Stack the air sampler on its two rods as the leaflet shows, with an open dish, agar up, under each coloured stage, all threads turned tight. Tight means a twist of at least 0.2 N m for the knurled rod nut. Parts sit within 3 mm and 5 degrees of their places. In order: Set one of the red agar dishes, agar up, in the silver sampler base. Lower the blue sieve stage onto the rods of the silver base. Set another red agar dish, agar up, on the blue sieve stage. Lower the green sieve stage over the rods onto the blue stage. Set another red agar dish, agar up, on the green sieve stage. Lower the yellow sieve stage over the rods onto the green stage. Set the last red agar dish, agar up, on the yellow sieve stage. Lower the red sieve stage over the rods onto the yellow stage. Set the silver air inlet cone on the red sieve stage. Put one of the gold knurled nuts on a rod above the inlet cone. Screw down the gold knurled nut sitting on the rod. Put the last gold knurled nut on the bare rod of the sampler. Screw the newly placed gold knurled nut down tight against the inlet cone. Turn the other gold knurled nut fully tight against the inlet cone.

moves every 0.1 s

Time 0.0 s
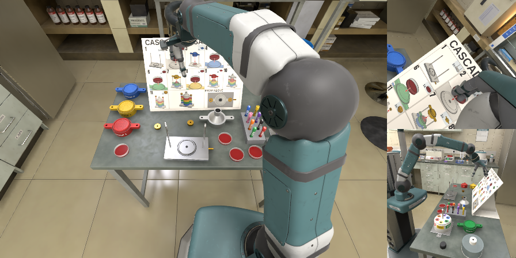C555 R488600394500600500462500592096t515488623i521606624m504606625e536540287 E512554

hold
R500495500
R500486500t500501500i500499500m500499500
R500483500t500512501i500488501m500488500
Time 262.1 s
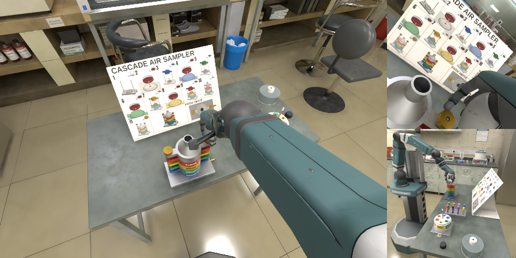C552 R513613327500600500478500598016t509525625i521568625m507544570e541534218 E570552

Rt489508499i510492499
Rt499510499i502490498
Rt508514499i494487497
Rt512516498i492485496
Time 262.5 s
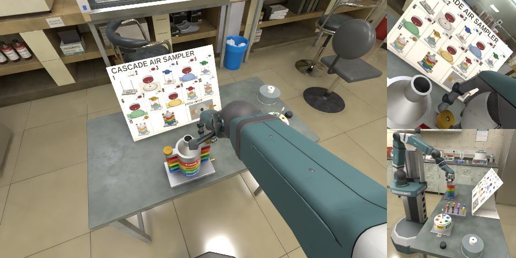C552 R513613327500600500479500598001t501535624i529558624m507544570e541534218 E570552

Rt514510499i493489497
Rt514510498
R501501500t514511497i494489495
Rt514513496i494488494
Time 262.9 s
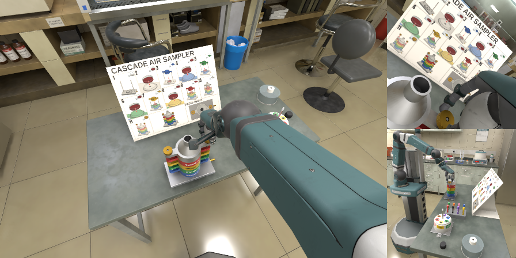C552 R513613327500600500478500598005t505532625i526561625m507544570e541534217 E570552

Rt514514495i494487494
Ri494486494
Rt512516494i495485494
Rt511517494i496484494
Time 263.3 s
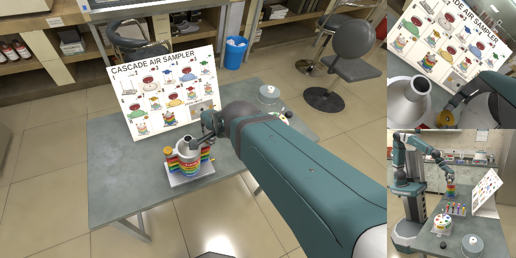C552 R513613327500600500478500598010t513529624i518564625m507544570e541534217 E570552

hold
Rt503499500i498501500
Rt501496499i499504500
Rt499495500i499505500
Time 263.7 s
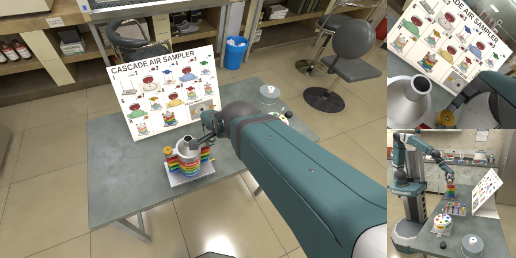C552 R513614327500600500478500598014t517527624i515567625m507544570e541534218 E570552

Rt495497500i504503500
Rt488501500i510499500
Rt484506500i515495500
Rt486508500i513492500
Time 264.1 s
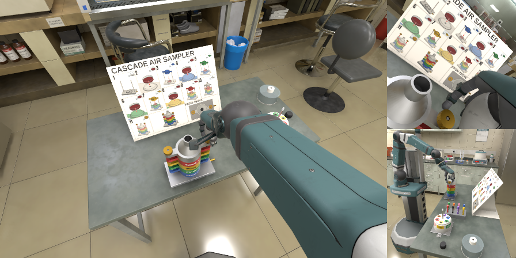C552 R513614327500600500479500598012t503528624i527566625m507544570e541534218 E570552

Rt495509500i506491499
Rt505513499i497488497
Rt512516498i492485495
Rt514510499
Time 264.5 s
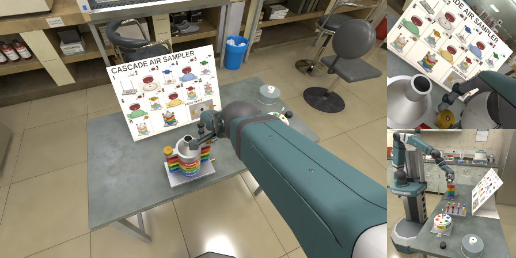C552 R513614327500600500479500598001t502536624i529558624m507544570e541534218 E570552

Ri493489496
Rt514510498
Rt513511497i493488495
Rt513513495i493487494
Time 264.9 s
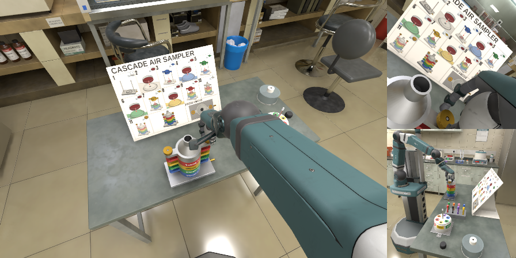C552 R513613327500600500479500598006t506532625i525561625m507544570e541534217 E570552

Rt513514495i493487494
Rt513515494
Rt511517494i496484494
Rt510518494
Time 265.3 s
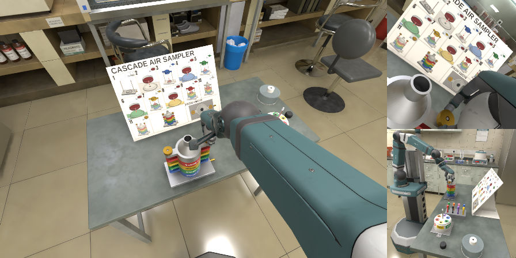C552 R513614327500600500478500598010t514529625i517564625m507544570e541534217 E570552

Rt503500499i497501500
Rt501497499i499503500
Rt500496499i499505500
Rt498497500i501503500
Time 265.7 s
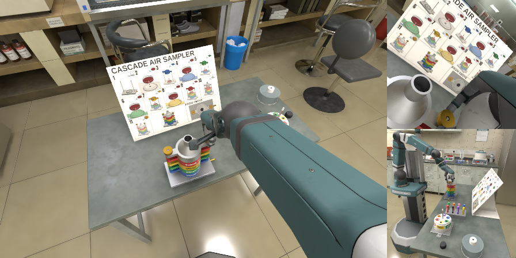C552 R513614327500600500479500598015t516526624i515568625m507544570e541534218 E570552

R500500500t492499500i508501500
Rt486503500i514496500
Rt484507500i515493500
Rt490509500i508492499
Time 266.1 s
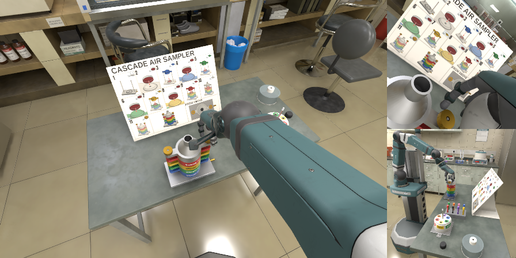C552 R513614327500600500479500598010t501529624i530564625m507544570e541534218 E570552

Rt501512500i500489498
Rt510515498i493485496
Rt513515497i492485495
Rt514509499i494489496
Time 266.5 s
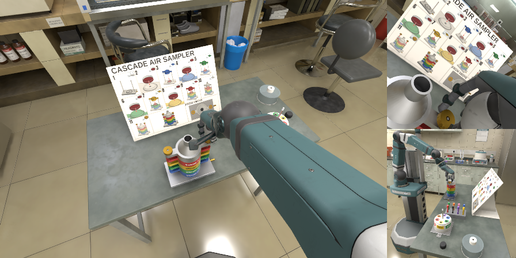C552 R513614327500600500479500598001t501536624i528559625m507544570e541534218 E570552

Rt514509499i494489496
Rt514510497i493489495
Rt514512496
Rt514513495i493487494
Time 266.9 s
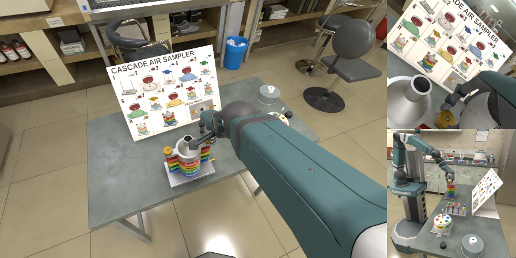C552 R513614327500600500478500598007t507531624i524562625m507544570e541534218 E570552

Rt513515495i494486494
Rt512516494i495485494
Rt511518494
Ri500484495
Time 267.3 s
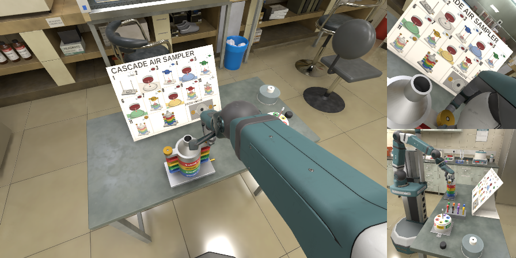C552 R513614327500600500478500598010t515529624i516564625m507544570e541534218 E570552

Rt503499500i499502500
Rt501496500i499505500
Rt499495500
Rt494497500i505502500
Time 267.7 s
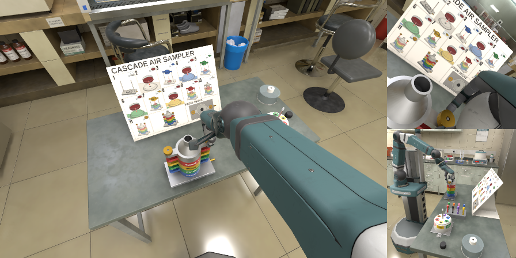C552 R513614327500600500478500598016t516525624i515569625m507544570e541534218 E570552

Rt487501500i511498500
Rt484506500i515494500
Rt488509499i512492499
Rt497510499i504491499
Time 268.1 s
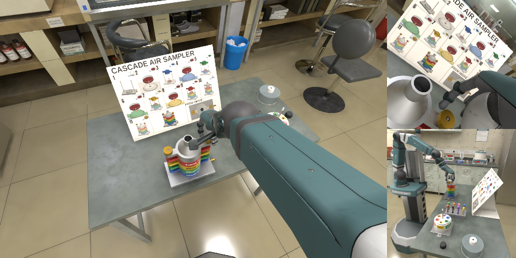C552 R513614327500600500479500598007t499531624i531562625m507544570e541534218 E570552

Rt507514499i496487497
Rt512515498i492484495
Rt514510499i493488496
Ri493489496
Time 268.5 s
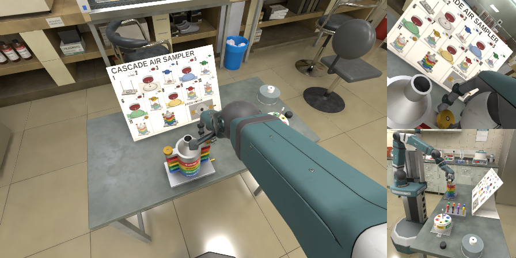C552 R513614327500600500479500598002t503535624i529558625m507544570e541534218 E570552

Rt514510498i493489495
Rt513512496i492488494
Rt514513495
Rt514514495i493487494
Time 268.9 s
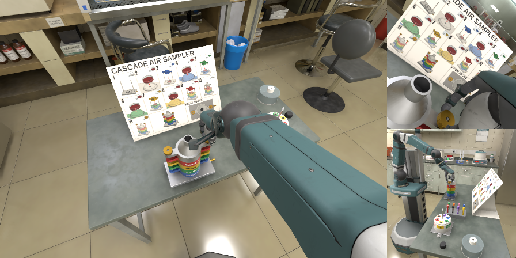C552 R513614327500600500478500598008t508530624i523562625m507544570e541534218 E570552

Rt513516494i495486494
Ri495485494
Rt509518494i498484495
Rt503500499i498501500
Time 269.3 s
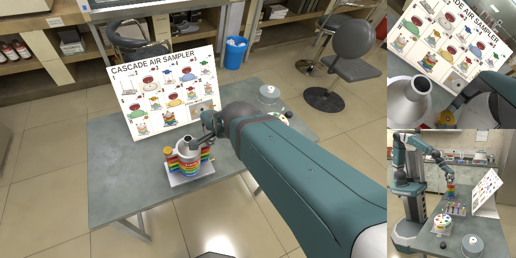C552 R513614327500600500478500598010t516529624i515565625m507544570e541534218 E570552

Rt501497499i500504500
Rt500495500i499504500
Rt496497500i502503500
Rt490500500i509500500
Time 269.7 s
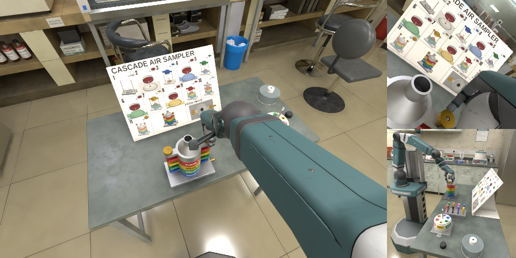C552 R513614327500600500479500598017t514525624i516569625m507544570e541534218 E570552

Rt485504500i515496500
Rt485508500i514493500
Rt492509500i507491499
Rt503512499i498488498
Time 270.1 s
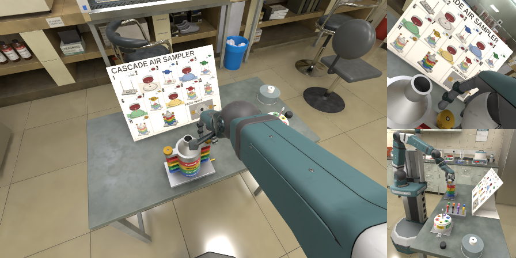C552 R513614327500600500479500598005t499533624i531561625m507544570e541534218 E570552

Rt511515498i492485496
Rt513515497i492485495
Rt514509499i494489496
Rt514509498i494489495
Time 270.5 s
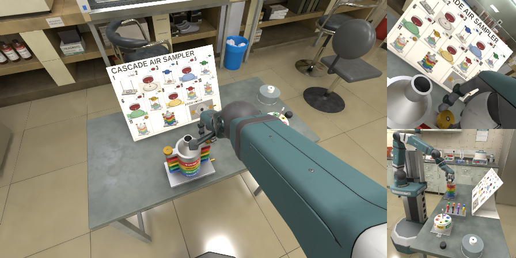C552 R513614327500600500479500598002t503534624i528559625m507544570e541534218 E570552

Rt514510498i493489495
Rt514512496i493488494
Rt514514495i494487494
Rt514515494i495486494
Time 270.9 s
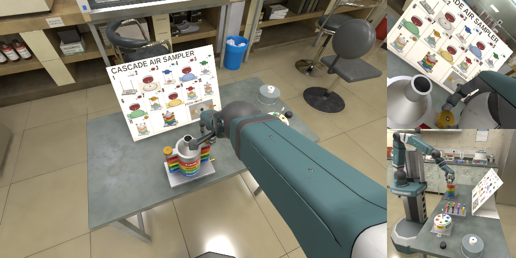C552 R513614327500600500478500598008t509530624i522563625m507544570e541534218 E570552

Ri495485494
Rt511517494
Ri499484495
Rt502498500i499502500
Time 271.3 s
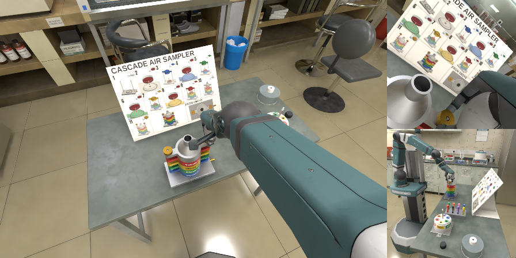C552 R513614327500600500478500598010t516529624i515565625m507544570e541534218 E570552

Rt501495500i500505500
Rt499495500
Rt493498500i506502500
Rt486503500i512498500
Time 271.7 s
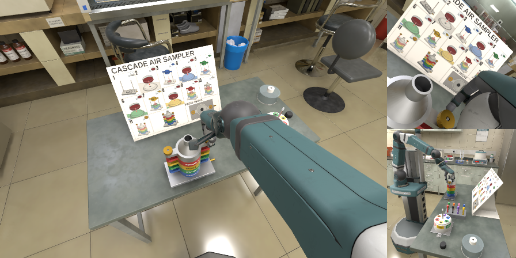C552 R513614327500600500478500598017t512525624i519569625m507544570e541534218 E570552

Rt484507500i515493500
Rt489509500i511492500
Rt499511499i502490498
Rt508514498i494486496
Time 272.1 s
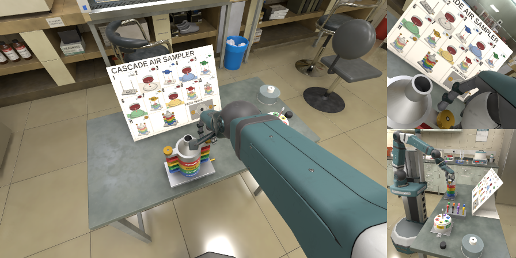C552 R513614327500600500479500598002t500535624i530559624m507544570e541534218 E570552

Rt512515497i491484495
R500500500t514509499i494489496
Rt514509499i494489496
Rt514510498i494489495
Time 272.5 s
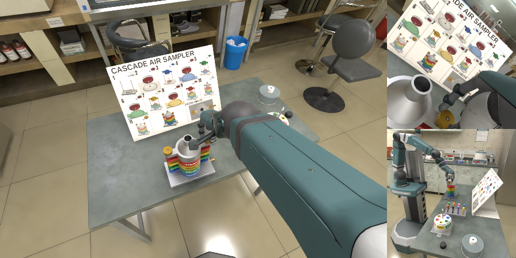C552 R513614327500600500479500598003t504533625i527559625m507544570e541534218 E570552

Rt514512497i493488495
Rt514513495i493487494
Rt514515494i494487494
Rt513516494i495485494
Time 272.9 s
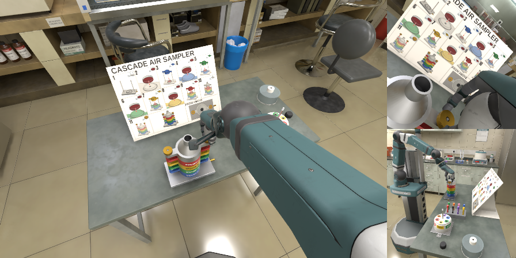C552 R513614327500600500478500598009t510530624i520563625m507544570e541534218 E570552

hold
Rt509518494
Rt503499500i497502500
Rt503496500i498505500
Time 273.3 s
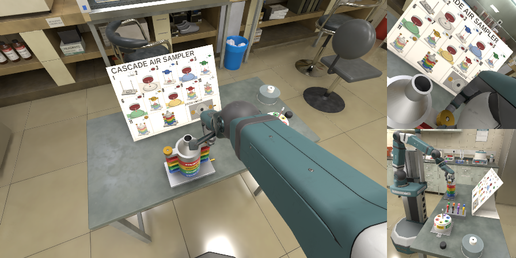C552 R513614327500600500478500598012t515528624i515566625m507544570e541534218 E570552

Rt501496500
Rt496497500i503503500
Rt488501500i510499500
Rt484505500i515495500
